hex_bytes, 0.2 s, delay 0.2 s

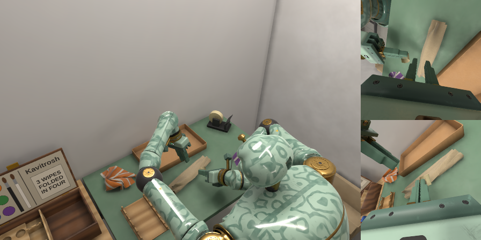R 59 1004 848, -67 44 60, 74 44 51, 2. L -16 949 880, 30 94 -13, -71 31 64, 20. Base. Camera 1087, -2 64 77, 100 4 0

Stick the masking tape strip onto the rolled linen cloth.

7F98007FC80A80465EFF377376281C8698477F7D16800800800
